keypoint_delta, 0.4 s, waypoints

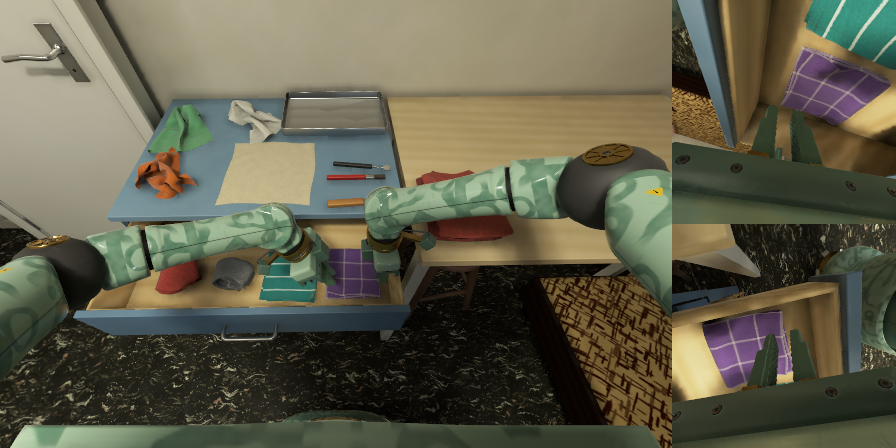R 106 609 299, 8 99 -12, 4 -12 -99, 15. L -15 610 292, 49 87 -8, -5 12 99, 16. Base. Head 0 54. Camera 1367, 0 81 59, 100 0 0

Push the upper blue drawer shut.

R502459491494499515494503515 L502458494495501512494506512 B500500500
